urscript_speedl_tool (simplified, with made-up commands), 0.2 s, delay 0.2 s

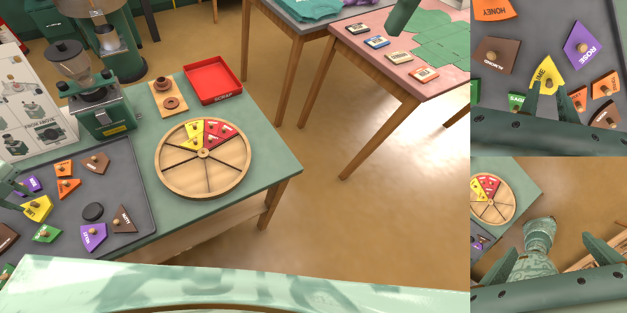R 220 112 224, 0 100 0, 100 0 -7, 110. L -541 535 200, 2 100 1, 27 -1 96, 28. Base. Camera 1397, 0 85 53, 100 0 0

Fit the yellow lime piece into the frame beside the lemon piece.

right: speedl(in_tool([0.000, 0.000, 0.000, 0.00, 0.00, 0.00]), a=5)
right: rq_move(0)
left: speedl(in_tool([0.003, 0.001, 0.044, 0.00, 0.00, 0.00]), a=5)
left: rq_move(190)
set_base([0.000, 0.000, 0.00])
